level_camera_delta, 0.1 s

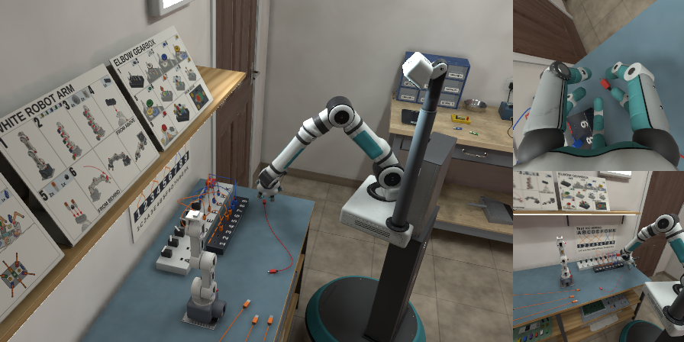R 114 1205 1749, 5 74 67, -23 66 -72, 46, tips 0 -31 146, 29 -10 147, 18 25 147, -19 26 147, -29 -9 147. Base. Camera 1289, 3 53 85, 100 -5 0

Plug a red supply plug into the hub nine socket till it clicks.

R500511513501485492501t500499500i500500500m500500500r500500500l500500500 B500500500
